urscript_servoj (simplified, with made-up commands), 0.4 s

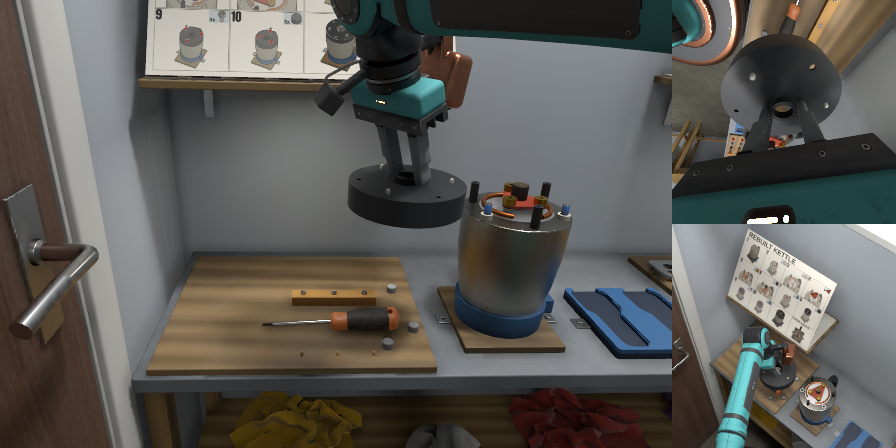R joints -48 -21 111 -19 87 84, 379 238 265, 28 -19 -94, 59 81 1, 36. Base. Camera -226 185 451, 89 22 -41, 25 -97 3
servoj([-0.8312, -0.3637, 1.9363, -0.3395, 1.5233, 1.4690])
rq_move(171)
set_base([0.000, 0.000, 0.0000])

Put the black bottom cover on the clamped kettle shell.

servoj([-0.5514, -0.3637, 1.8757, -0.3487, 1.5803, 1.4596])
rq_move(191)
